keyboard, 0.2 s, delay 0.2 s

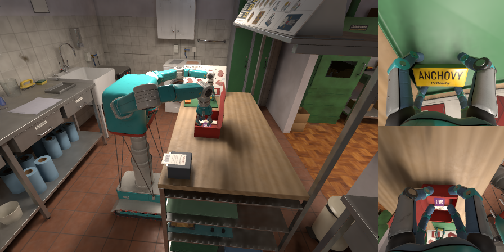R 101 511 889, 10 97 24, -63 -12 76, 43, tips 0 -28 124, 28 0 123, 0 28 123, -28 0 123. L 206 668 1616, 0 100 0, -86 0 -52, 85, tips 0 49 123, 49 0 123, 0 -49 123, -50 0 123. Base. Camera 688, 1 52 85, 100 -3 0

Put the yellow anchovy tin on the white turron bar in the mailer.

R> x1 L> x1 ring 2 0 0
